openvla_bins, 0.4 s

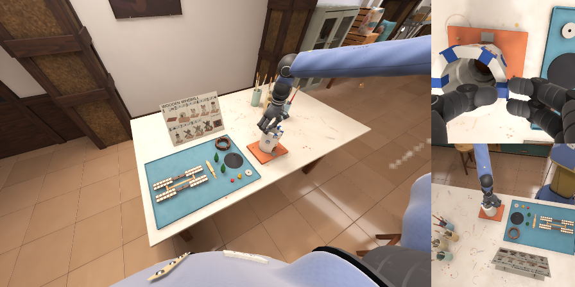R 312 -84 858, 1 67 74, -89 35 -31, 11, tips 0 -18 159, 15 15 160, -15 15 160. Base. Head -3 47. Camera 784, 0 -68 -74

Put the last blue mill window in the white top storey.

128 131 132 128 128 128 0 128 128 128 128 128 128 128 128 128 128 128 128 128 128
